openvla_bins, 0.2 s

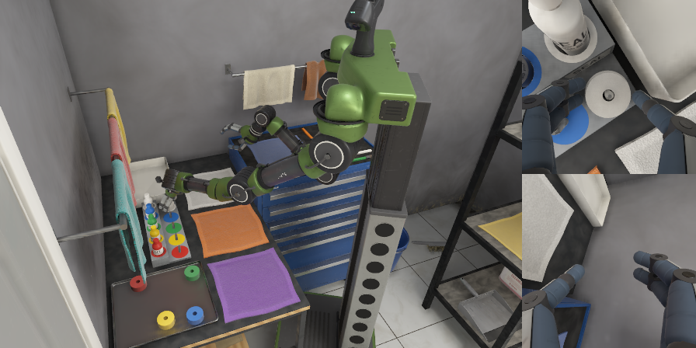R -151 -160 1739, -86 10 50, -34 -84 -42, 60, tips 0 -39 146, 12 38 147, -12 38 147. L -403 128 1670, -39 65 65, 30 -58 76, 59, tips 0 38 146, 12 -36 146, -12 -40 146. Base. Camera 1104, 0 -82 -58

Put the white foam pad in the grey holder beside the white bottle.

128 128 128 128 128 128 121 128 128 128 128 128 128 128 128 128 129 122 123 128 128 128 117 128 128 128 128 128 128 128 128 128 128 128 128
